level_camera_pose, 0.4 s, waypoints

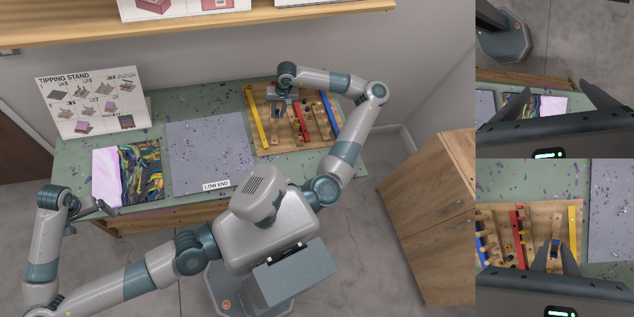R 194 1090 792, 0 100 0, -100 0 2, 30. L -507 1064 291, 0 100 0, -91 0 -42, 128. Base. Camera 1228, 1 89 46, 100 -1 0
R549772448500600500400500502030 L373766323500600500409500458128 B500500500

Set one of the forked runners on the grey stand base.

R549787448500600500400500502030
